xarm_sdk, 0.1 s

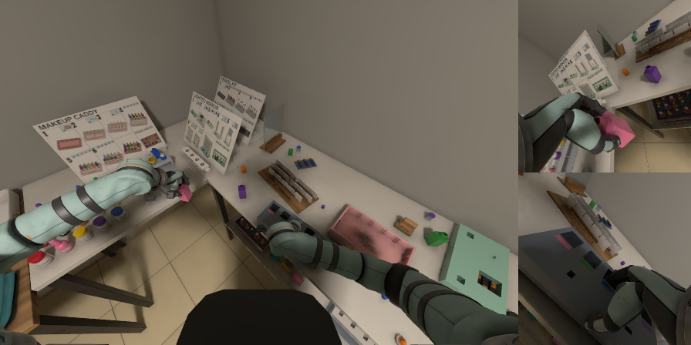R 362 -114 38, 3 1 -100, 75 -66 1, 57, tips 12 5 104, 19 74 105, 6 74 105. L 463 272 180, 0 0 -100, -98 18 0, 27, tips 12 -19 104, 19 -58 105, 5 -59 105. Base. Head 0 45. Camera 95 1 671, 68 0 -74, 0 -100 0
right.set_servo_cartesian([362.2, -113.5, 38.1, 179.5, -1.6, 48.5])
right.set_gripper_position(597)
right.move_thumb(12.3, 5.1, 104.5)
right.move_index(19.3, 74.2, 105.3)
right.move_middle(5.6, 74.5, 105.2)
left.set_servo_cartesian([462.5, 272.5, 179.6, -179.9, 0.2, -100.3])
left.set_gripper_position(284)
left.move_thumb(12.5, -19.3, 104.3)
left.move_index(19.2, -58.4, 105.0)
left.move_middle(5.0, -59.2, 104.8)
base.move(0.0, 0.0, 0.0)
head.move(0.1, 45.0)

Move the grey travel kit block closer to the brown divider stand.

right.set_servo_cartesian([361.2, -113.0, 36.8, 179.0, -1.8, 48.5])
right.set_gripper_position(440)
right.move_thumb(16.2, 48.2, 92.4)
right.move_index(18.8, 52.4, 102.3)
right.move_middle(4.6, 52.5, 99.9)
left.set_servo_cartesian([462.0, 272.8, 180.1, -179.8, 0.2, -100.3])
left.set_gripper_position(130)
left.move_thumb(13.3, -32.2, 101.4)
left.move_index(19.1, -51.3, 103.2)
left.move_middle(5.5, -53.1, 102.9)
base.move(0.1, 0.0, 0.0)
